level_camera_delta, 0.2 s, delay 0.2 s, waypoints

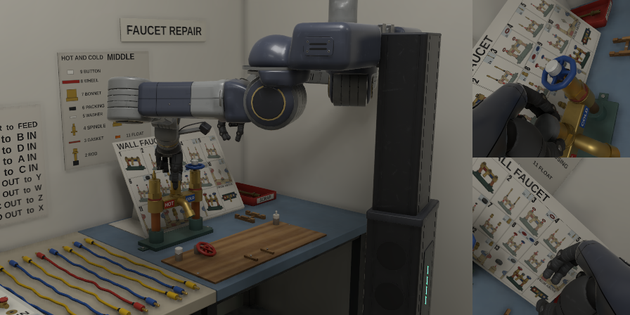R -14 288 1709, 0 100 0, -78 0 62, 28, tips 15 25 124, 23 68 125, 6 68 125, -10 40 66, -21 39 59. L -173 393 1542, 0 100 -1, 6 -1 -100, 22, tips 15 -29 124, 24 -66 125, 7 -66 125, -10 -40 63, -21 -39 57. Base. Camera 1380, 0 20 98, 100 0 0

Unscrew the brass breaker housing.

R500500500501500500499t500500500i500500500r500500499l500500499 L500499500500432500485t502478493i498512497m499511496r500500496l501500497 B500500500
